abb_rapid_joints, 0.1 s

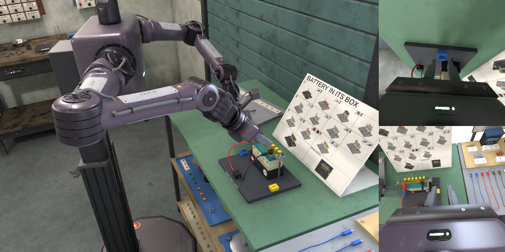R joints 42 98 -48 130 -39 -12 -76, 494 -315 267, 68 19 -71, 27 -96 0, 26. L joints 76 30 -105 95 -35 -7 75, 482 -38 68, 17 -53 -83, 96 30 0, 29. Torso joints 839. Base. Camera 283 -1086 814, 0 85 -52, 100 -5 -8
T_ROB_R: MoveAbsJ [42.5,98.1,-47.9,129.9,-39.1,-12.0,-75.9], vmax, fine, tool0;
T_ROB_R: g_MoveTo 25.6;
T_ROB_L: MoveAbsJ [75.8,30.0,-105.3,95.3,-34.9,-7.3,74.8], vmax, fine, tool0;
T_ROB_L: g_MoveTo 28.6;
Set_torso [839.3];
Set_base [0.0,0.0,0.0];

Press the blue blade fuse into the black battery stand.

T_ROB_R: MoveAbsJ [42.5,98.0,-47.9,130.0,-39.1,-12.1,-75.9], vmax, fine, tool0;
T_ROB_L: MoveAbsJ [77.1,26.9,-105.2,93.4,-38.2,-7.4,77.3], vmax, fine, tool0;
T_ROB_L: g_MoveTo 0.0;
Set_base [0.1,-0.1,0.0];
